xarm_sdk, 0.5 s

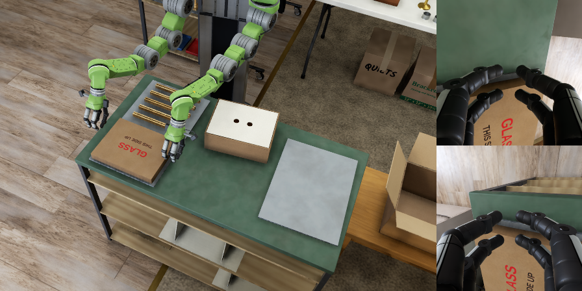R 695 -399 86, 39 -7 -92, -90 18 -40, 16, tips 19 -16 146, 18 16 146, -18 15 146, -18 -15 146. L 772 -34 86, 39 -8 -92, 90 -19 40, 16, tips 18 16 147, 18 -16 147, -18 -16 146, -18 16 147. Base. Camera 1719 337 1482, -60 -11 -79, -23 97 3
right.set_servo_cartesian([695.3, -399.2, 85.6, -156.4, 0.4, -101.4])
right.set_gripper_position(108)
right.move_thumb(18.7, -15.9, 146.3)
right.move_index(18.4, 16.1, 146.3)
right.move_middle(-18.4, 15.4, 146.2)
right.move_ring(-18.4, -15.5, 146.5)
left.set_servo_cartesian([771.8, -33.5, 86.5, 156.4, -0.1, 78.3])
left.set_gripper_position(105)
left.move_thumb(18.4, 15.8, 146.9)
left.move_index(18.4, -15.9, 146.8)
left.move_middle(-18.4, -15.9, 146.1)
left.move_ring(-18.4, 16.0, 146.7)
base.move(0.0, 0.0, 0.0)

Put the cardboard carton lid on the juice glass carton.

right.set_servo_cartesian([695.0, -398.4, 69.4, -156.1, 0.2, -101.6])
right.set_gripper_position(111)
right.move_thumb(18.7, -15.8, 146.2)
right.move_index(18.4, 16.4, 146.4)
right.move_middle(-18.4, 15.6, 146.1)
right.move_ring(-18.4, -15.9, 146.1)
left.set_servo_cartesian([772.7, -32.0, 71.5, 155.9, 0.1, 78.4])
left.move_index(18.4, -16.0, 146.9)
left.move_ring(-18.4, 16.0, 146.4)
base.move(0.1, -0.1, 0.0)
